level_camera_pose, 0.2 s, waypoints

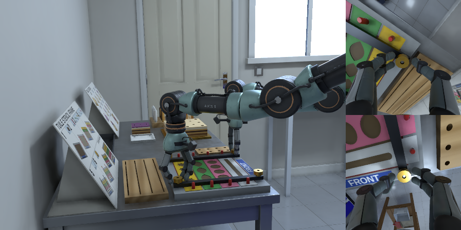R 229 392 1241, 0 100 0, 3 0 100, 34, tips 0 -26 145, 12 25 146, -12 25 146. L 1 393 973, 0 100 0, -79 0 -61, 35, tips 0 26 145, 12 -25 147, -12 -27 147. Base. Camera 450, -1 20 98, 100 3 0
R557598560500600500503500600034t500500500i500500500m500500500 L500598493500600500421500439035t500500500i500500500m500500500 B500500500

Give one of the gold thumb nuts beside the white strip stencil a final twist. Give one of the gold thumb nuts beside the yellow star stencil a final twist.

R557595560500600500503500600035t500499500 L500595493500600500421500439035t500500501m500501501
